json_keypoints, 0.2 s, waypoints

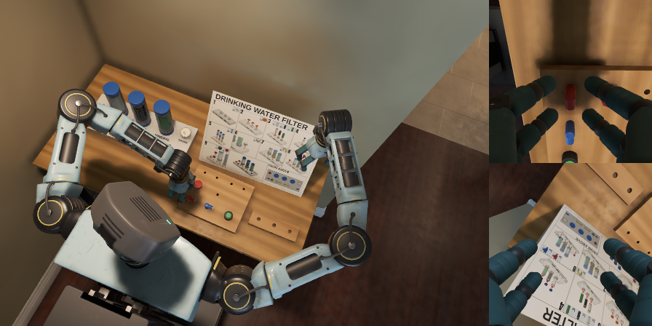R 522 -314 309, 0 0 -100, -64 77 0, 60, tips 19 -38 131, 19 38 131, -19 38 131, -19 -38 131. L 341 59 99, 0 1 -100, 100 -3 0, 25, tips 18 20 131, 19 -20 131, -19 -20 131, -19 20 131. Base. Camera -33 -218 1322, 41 9 -91, 36 -93 8
{"right": {"points": [521.4, -313.8, 429.2, 547.4, -344.8, 309.3, 496.1, -283.1, 309.1], "thumb": [18.6, -38.0, 131.0], "index": [18.6, 38.3, 131.2], "middle": [-18.6, 38.4, 130.8], "ring": [-18.6, -37.7, 131.1]}, "left": {"points": [341.0, 58.0, 219.3, 362.9, 58.1, 99.2, 318.3, 59.3, 99.3], "thumb": [18.4, 20.4, 131.2], "index": [18.6, -20.4, 131.4], "middle": [-18.6, -20.2, 131.3], "ring": [-18.6, 19.9, 131.2]}, "base": [0.0, 0.0, 0.000]}

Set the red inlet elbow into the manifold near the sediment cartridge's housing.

{"right": {"points": [521.5, -313.4, 429.1, 547.3, -344.4, 309.3, 496.4, -283.1, 309.0], "thumb": [18.6, -38.2, 130.9], "index": [18.6, 38.0, 131.2], "ring": [-18.6, -38.6, 131.1]}, "left": {"points": [340.7, 58.4, 216.9, 362.6, 57.9, 96.9, 318.3, 59.2, 97.0], "thumb": [18.4, 20.6, 131.2], "index": [18.6, -20.5, 131.4], "middle": [-18.6, -20.3, 131.3], "ring": [-18.6, 19.9, 131.6]}, "base": [0.0, 0.3, 0.000]}
